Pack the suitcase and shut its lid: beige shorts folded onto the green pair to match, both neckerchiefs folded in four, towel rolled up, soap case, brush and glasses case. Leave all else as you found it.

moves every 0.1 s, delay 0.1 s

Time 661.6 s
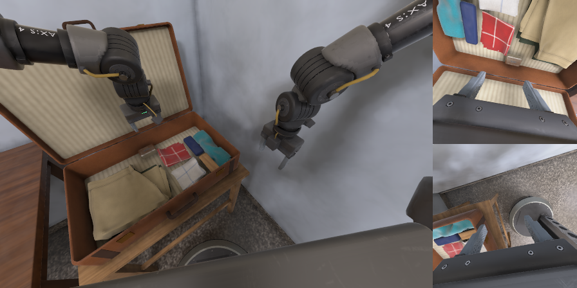C549 R548602324500600499557500417081e590488312 L430593358477593530421500438081e403507302 E491549

R500478500e500478500 L500478500e500478500
R500478500e500478500 L500479500e500478500
R500478500e500478501 L499479500e500478500
R500478500e500478501 L500478500e500478500
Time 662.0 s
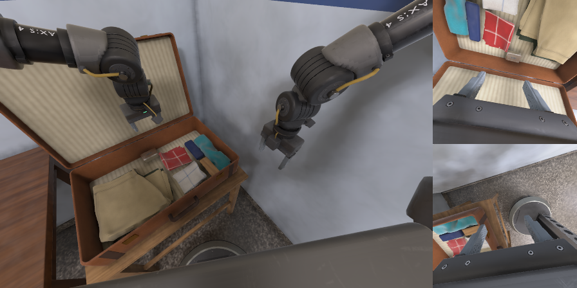C549 R548602324500600499557500418081e590488311 L430593358477593530421500438081e403507302 E491549

R500478500e500478501 L500478500e500478501
R500477500e500477500 L500476500e500477500
R500479499e499478501 L500478499e500478500
R500481500e499479502 L500480500e500479501
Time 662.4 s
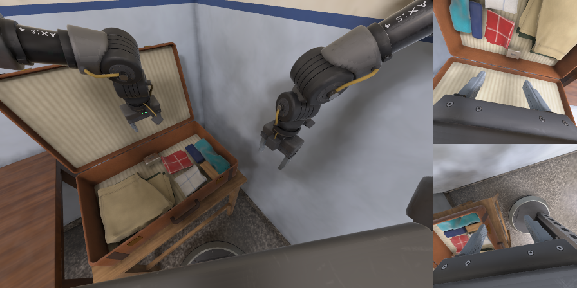C549 R548602324500600499556500417081e590489312 L430593358477593530421500438081e403507302 E491549

R500486500e498484505 L500487500e501484502
L500493500
R500498500
L500500500
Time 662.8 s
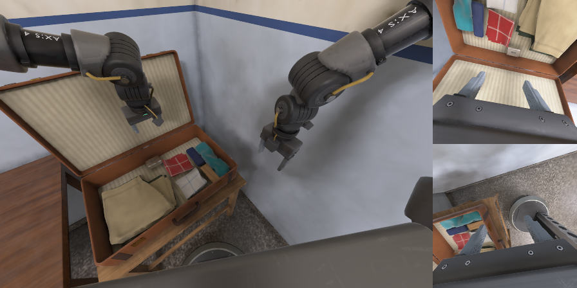C549 R548604324500600499557500418081e589489313 L430595358477593530421500438081e403507303 E491549

hold
hold
hold
L497490502501500501500e504489496
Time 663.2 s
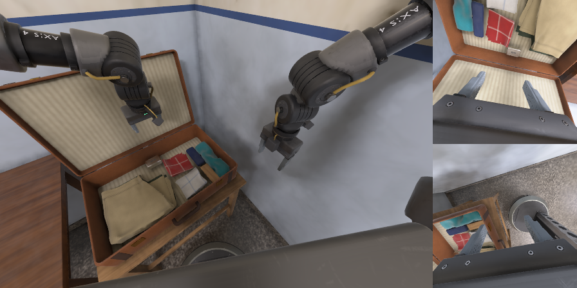C549 R548604324500600499557500418081e589488313 L430595358477593530421500438081e403507303 E491549

L493479505503500502506e506479490
L489465509505500504500e506473486
L485456511507500505511
L482452514508500506500
